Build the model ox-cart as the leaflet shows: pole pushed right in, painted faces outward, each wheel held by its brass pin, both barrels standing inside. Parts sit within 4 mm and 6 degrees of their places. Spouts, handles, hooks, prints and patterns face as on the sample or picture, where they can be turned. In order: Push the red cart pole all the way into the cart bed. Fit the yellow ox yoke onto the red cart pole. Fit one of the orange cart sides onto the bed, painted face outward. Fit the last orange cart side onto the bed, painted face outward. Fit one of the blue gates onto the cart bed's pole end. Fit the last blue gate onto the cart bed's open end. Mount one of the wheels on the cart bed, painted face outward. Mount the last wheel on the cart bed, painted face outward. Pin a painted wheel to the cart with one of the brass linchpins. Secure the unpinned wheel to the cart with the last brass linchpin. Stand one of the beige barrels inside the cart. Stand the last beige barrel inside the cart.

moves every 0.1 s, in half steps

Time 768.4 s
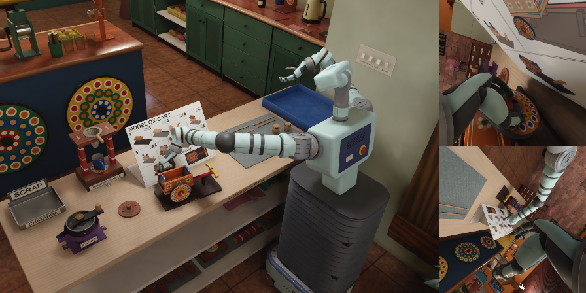C537 R588718692421536549458526413072t512497604i518581605m504581606e673741726 L449807597518592466589500546010t515476591i515445591m505463562e515740574

L506494492
L506496492
L506496492
L506496492
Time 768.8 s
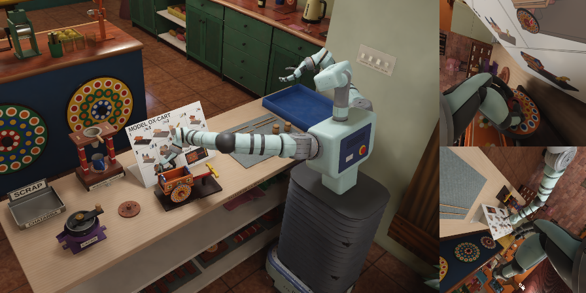C537 R588718692421536549458526413072t512497604i518581605m504581606e673741726 L450807595518592466589500546009t515476590i515445591m505463562e515740572

hold
Lm500500501
L504496498
L504496498t499501500
hold
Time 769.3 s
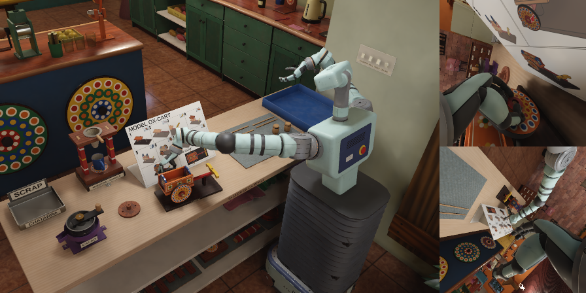C537 R588718692421536549458526413072t512497604i518581605m504581606e673741726 L450807595518592466589500546010t515476590i515445591m505463563e515739572

hold
L504498498
L503500497
L501502498
